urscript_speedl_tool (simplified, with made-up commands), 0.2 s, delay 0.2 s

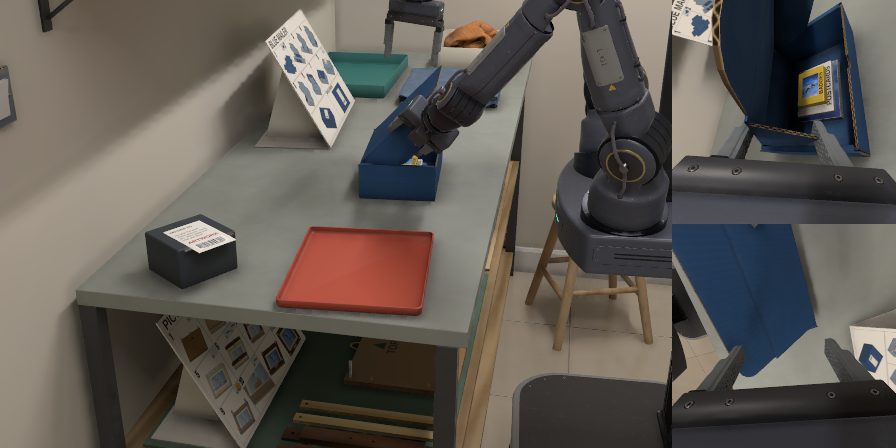R 153 447 1915, -10 100 0, -91 -9 39, 95. L 134 579 1745, -39 54 75, 72 68 -12, 67. Base. Camera 1540, -1 40 92, 100 2 0

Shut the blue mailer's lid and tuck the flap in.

right: speedl(in_tool([0.064, -0.060, 0.074, 0.10, -0.01, -0.24]), a=5)
right: rq_move(34)
left: speedl(in_tool([0.000, 0.000, 0.000, 0.00, 0.00, 0.00]), a=5)
left: rq_move(107)
set_base([0.000, 0.000, 0.00])
